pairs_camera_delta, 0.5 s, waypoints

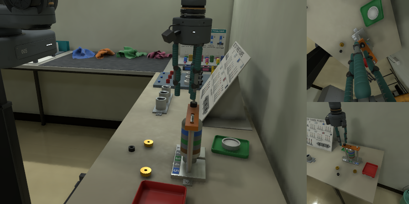R 96 -30 730, -2 93 36, 100 4 -4, 40. Base. Camera 429, 1 -93 -36

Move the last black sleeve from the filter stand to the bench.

position x=+19 y=+26 z=+3 rotation rx=-0.4 ry=+7.1 rz=+2.4 | base forward=+0 left=+0 turn_left=+0.0
